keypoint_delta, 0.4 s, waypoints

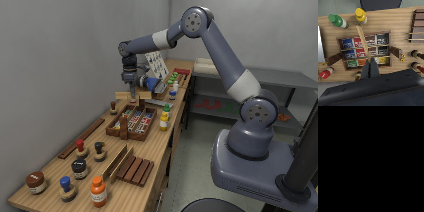R -115 359 836, 9 100 -1, -4 0 -100, 3. Base. Camera 564, 2 45 89, 100 -5 0

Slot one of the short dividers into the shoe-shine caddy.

R496567541504500493498501502
